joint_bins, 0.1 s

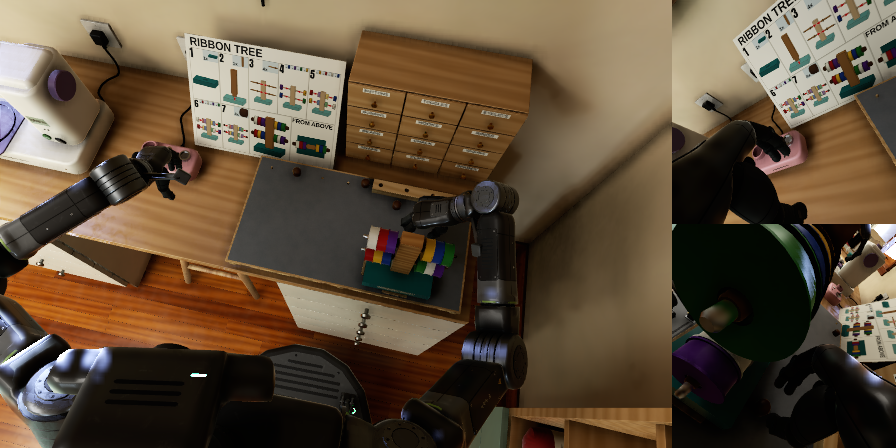R joints 42 34 -23 73 80 -96 -77, 492 -262 89, 2 2 -100, -3 100 2, 30, tips 15 25 125, 23 69 126, 6 69 125, -10 40 66, -22 39 60. L joints 60 66 -60 117 48 -77 61, 476 318 186, 0 0 -100, -98 -21 0, 58, tips 15 -10 124, 24 -83 125, 6 -83 126, -10 -40 66, -21 -39 59. Torso joints 319. Base. Camera 77 -132 1059, 38 7 -92, 18 -98 0

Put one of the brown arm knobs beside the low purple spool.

127 128 128 128 128 128 128 79 128 128 128 128 128 128 128 128 128 128 128 128 128 128 128 128 128 128 128 128 128 128 154 128 128 128 128 128 128 128 128 128 128 128 128 128 128 128 128 128 128 128
